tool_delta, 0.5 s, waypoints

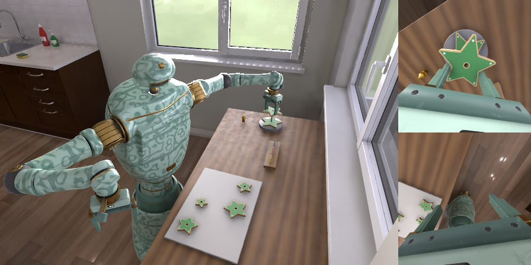R -291 721 552, -1 100 0, -96 -1 -28, 110. L 412 827 1429, 1 100 0, 52 -1 -85, 66. Base. Camera 943, -2 56 83, 100 4 0

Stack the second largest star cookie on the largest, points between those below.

R500500500 L500500564500500500497
